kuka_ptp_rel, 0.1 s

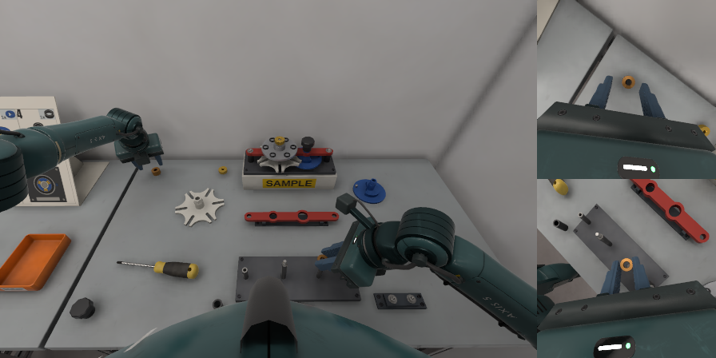R joints 12 45 -36 136 -133 79 1, 336 -114 104, 27 44 -86, 84 -54 -1, 21. L joints 79 29 -108 38 -93 50 39, 677 372 51, 35 15 -92, 38 -93 -1, 48. Torso joints 496. Base. Head 0 46. Camera 110 0 565, 70 0 -72, 0 -100 0

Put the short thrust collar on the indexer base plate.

R: PTP_REL {A1 -0.75, A2 0.20, A3 -0.22, A4 -0.64, A5 -0.51, A6 -1.13, A7 -0.58}
R: GRIP(0.3)
